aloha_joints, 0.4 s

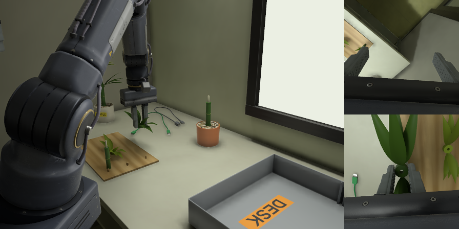R joints -5 42 -3 92 -24 49 -22, 510 -186 762, 0 1 -100, -66 75 0, 22. L joints -16 -1 3 101 -19 88 21, 344 207 1030, 0 0 -100, 0 100 0, 110. Torso joints 398. Base. Camera -330 -507 1110, 91 23 -34, 23 -97 -2
[-0.282, -0.025, 0.054, 1.757, -0.328, 1.532, 0.370, 1.00, -0.093, 0.740, -0.053, 1.612, -0.415, 0.852, -0.381, 0.20, 0.398, 0.000, 0.000, 0.000]

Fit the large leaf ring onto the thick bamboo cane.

[-0.282, -0.024, 0.054, 1.757, -0.329, 1.532, 0.370, 1.00, 0.037, 0.659, -0.013, 1.445, -0.388, 1.055, -0.644, 0.16, 0.398, 0.000, 0.000, 0.000]
